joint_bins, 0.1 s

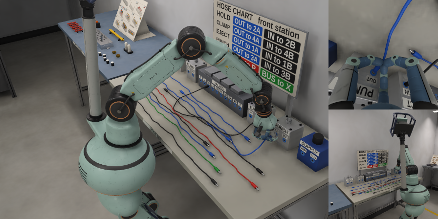R joints 32 38 91 18 36 -135, 504 -295 40, 21 0 -98, 0 100 0, 0, tips 0 -10 134, 7 4 133, -4 4 133. Torso joints 291. Base. Camera -385 -1133 1004, 36 75 -56, 88 -48 -7

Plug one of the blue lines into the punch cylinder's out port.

127 129 126 127 129 129 15 128 130 126 126 127 125 130 127 125 128 128 128 128
